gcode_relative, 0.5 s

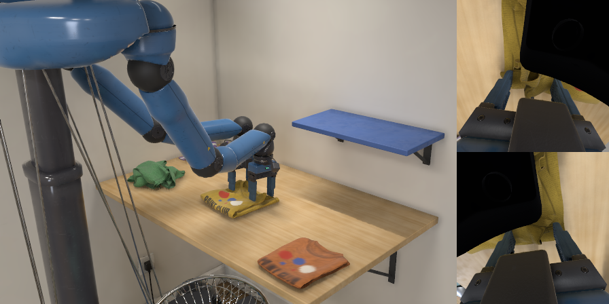R 567 -101 36, -7 1 -100, 99 -11 -7, 70. L 578 20 34, -8 0 -100, -99 10 8, 70. Base. Camera -616 -1298 815, 61 71 -34, 75 -66 -4

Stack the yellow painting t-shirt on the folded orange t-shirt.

T1 G91 G1 X-1.6 Y1.0 Z-16.3 A0.3 B0.5 C0.0 S59.9
T2 G91 G1 X-1.4 Y0.4 Z-16.5 A0.3 B0.5 C0.0 S59.6
